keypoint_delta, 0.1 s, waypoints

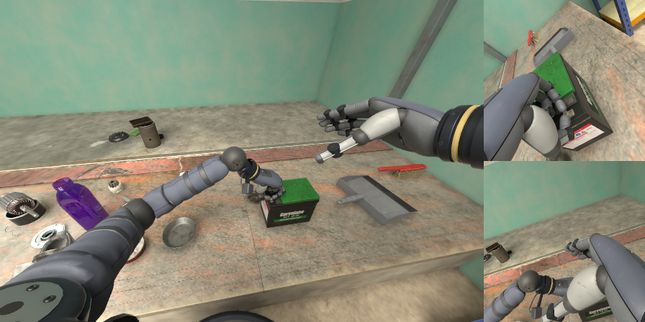R 143 140 259, -75 57 35, 34 -13 93, 96, tips 15 -12 123, 21 106 124, 4 106 125, -13 107 122, -28 104 102. L 106 469 392, 12 99 2, -98 12 -15, 0, tips 18 -36 106, 19 -56 108, 6 -44 70, -9 -40 64, -21 -41 57. Camera 939, 0 61 80, 100 0 0

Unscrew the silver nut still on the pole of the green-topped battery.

R500500500 L499502500498500499507498500t502502500i500496498m500500500r500501500l500500500
